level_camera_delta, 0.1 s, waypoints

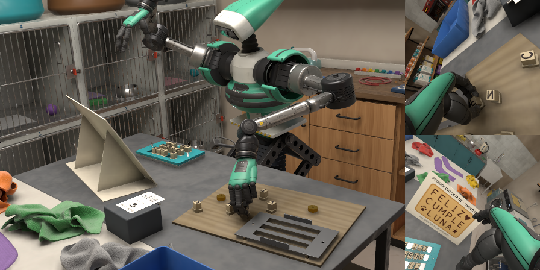R -255 242 1793, 0 100 0, -83 0 -56, 96, tips 15 -12 123, 21 106 124, 4 106 125, -13 107 122, -28 104 102. L 77 631 1231, 16 98 -7, 40 0 92, 15, tips 15 -31 124, 24 -62 125, 6 -61 125, -9 -40 63, -21 -39 57. Base. Camera 667, -2 32 95, 100 6 0

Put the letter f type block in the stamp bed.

R501500501500500500500 L498476504500499501486t501484496i499508497m500508497r500500497l501499497 B500500500
